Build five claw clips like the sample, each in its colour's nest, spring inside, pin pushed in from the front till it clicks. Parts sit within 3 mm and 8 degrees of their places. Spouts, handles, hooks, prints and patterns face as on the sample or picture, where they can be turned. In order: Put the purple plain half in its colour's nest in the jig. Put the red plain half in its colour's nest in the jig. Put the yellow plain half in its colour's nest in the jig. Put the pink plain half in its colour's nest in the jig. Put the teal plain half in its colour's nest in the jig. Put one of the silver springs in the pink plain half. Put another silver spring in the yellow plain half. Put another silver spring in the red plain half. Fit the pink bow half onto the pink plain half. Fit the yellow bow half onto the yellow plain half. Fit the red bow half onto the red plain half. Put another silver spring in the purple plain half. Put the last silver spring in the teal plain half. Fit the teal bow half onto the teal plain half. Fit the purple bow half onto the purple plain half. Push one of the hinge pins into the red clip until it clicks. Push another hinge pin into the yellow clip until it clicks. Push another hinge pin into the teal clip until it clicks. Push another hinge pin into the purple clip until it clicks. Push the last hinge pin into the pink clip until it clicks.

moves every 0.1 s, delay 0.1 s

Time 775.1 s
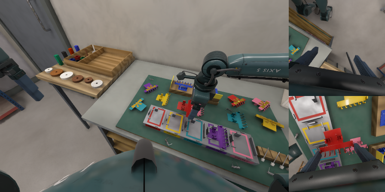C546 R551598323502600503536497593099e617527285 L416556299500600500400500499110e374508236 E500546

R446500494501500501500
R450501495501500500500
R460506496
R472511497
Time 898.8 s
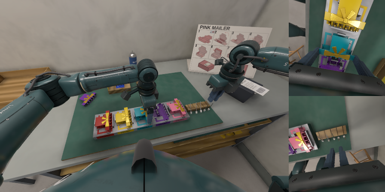C546 R579593331500600500597500524014e626532274 L504606325500600501476499597100e431558308 E500546

L499502500
L499503500
L500504500
L500500500
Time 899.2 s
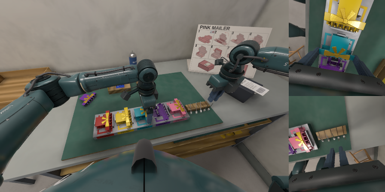C546 R579593332500600500597500524014e626532274 L503606325499600500476500597100e431558308 E500546

hold
hold
hold
hold
hold
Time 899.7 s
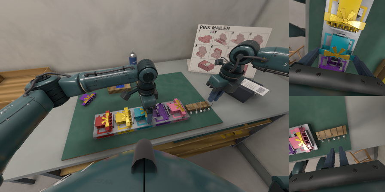C546 R579593331500600500597500524014e626532274 L503606325499600500476500597100e431558308 E500546

hold
L500500500499500500500
hold
L500501500499500500500
L500502500
L500504500
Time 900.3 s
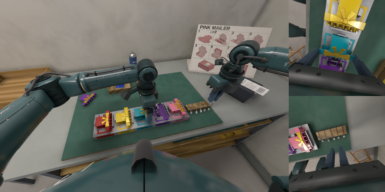C546 R579593332500600500597500524014e626532274 L503606325499600499476501597100e431558308 E500546

L500505500
L500500500
hold
hold
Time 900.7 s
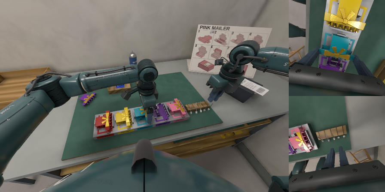C546 R579593331500600500597500524014e626532274 L503606325499600499476501597100e431558308 E500546

hold
hold
hold
L499498500501500500500
L499497500502500500500
